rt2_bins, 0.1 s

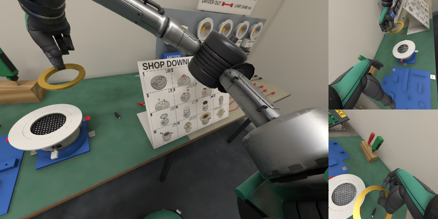R 577 52 1017, -4 1 -100, 95 31 -3, 2, tips 19 33 107, 19 56 108, 6 45 63, -10 42 56, -22 41 51. L 472 373 1052, 0 0 -100, -70 71 0, 96, tips 15 12 123, 24 -106 124, 6 -107 125, -10 -41 66, -21 -39 59. Base. Head -28 32. Camera 187 -42 1192, 60 -40 -70, -46 -88 12

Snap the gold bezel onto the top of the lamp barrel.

0 124 143 116 129 128 136 255 128 128 128 128 128 128 128 128 128 128 128 128 128 128 128 128 128 128 128 128 128 0 128 128 128 128 128 128 128 128 128 128 128 128 128 128 128 128 128 128 128 128
